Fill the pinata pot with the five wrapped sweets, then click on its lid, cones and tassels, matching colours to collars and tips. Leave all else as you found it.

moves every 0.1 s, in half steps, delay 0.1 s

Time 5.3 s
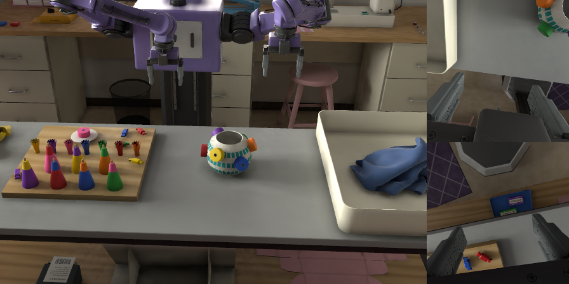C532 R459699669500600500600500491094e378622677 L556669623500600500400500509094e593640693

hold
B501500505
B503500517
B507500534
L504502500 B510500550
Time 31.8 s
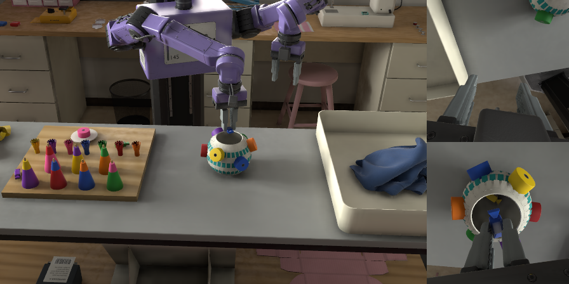C532 R513697588499600501403499474017e447632638 L558673620500600500409500542058e588629697

hold
R500500500
R500516500
R500542500
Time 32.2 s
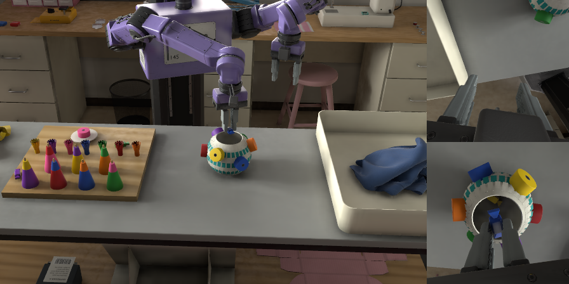C532 R514698587499600500403499474017e447632638 L558673620500600500409500542058e588629697

R500568500498500498500
R500578500
R500580500
R500578500500500500500
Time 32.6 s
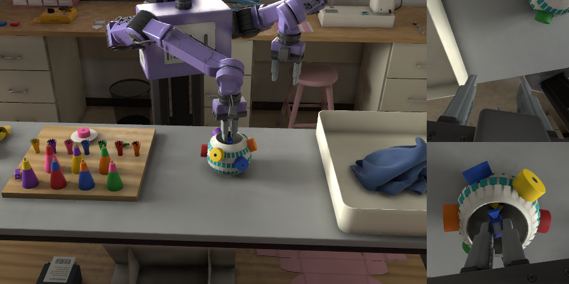C532 R514710587500600500403500474017e447636636 L558673620500600500409500542058e588629697

R500576500
R500568500
R500554500500500500511
hold
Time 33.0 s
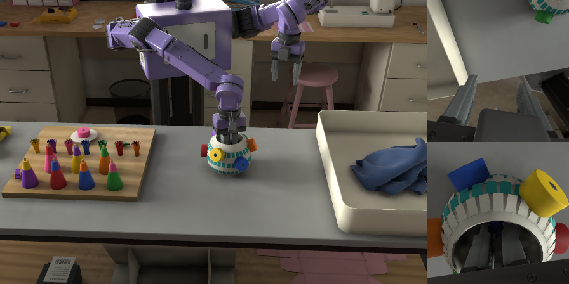C532 R514721587500600500403500474022e449641635 L558673620500600500409500542058e588629697

hold
hold
hold
hold
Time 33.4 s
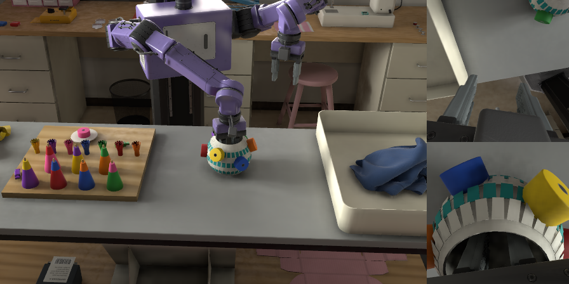C532 R514723587500600500403500474028e449642635 L558673620500600500409500542058e588629697

R500466500
R500430500
R500396502500502500500
R496382503500506500500
R482388512500518498500
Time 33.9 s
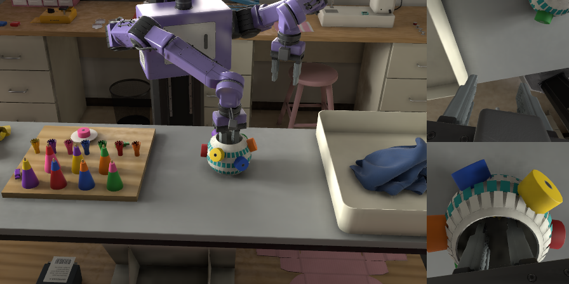C532 R514712588500600500403500475028e448636636 L558673620500600500409500542058e588629697

R465402520500532496500e448428516
R444422531502542496500
R427438539504546497500
R416454544504546497500
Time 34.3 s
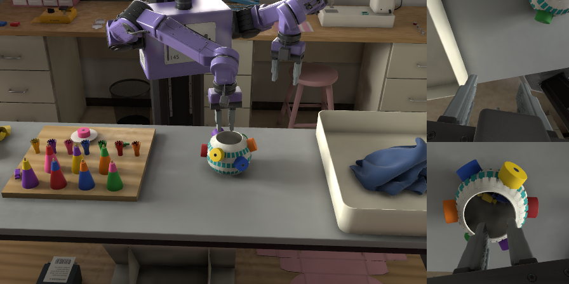C532 R508696591502600500400502492028e438623639 L558673620500600500409500542058e588629697

R410466545504548499500
R404474546504548500500
R400480546504548500500
R396486545502548502500
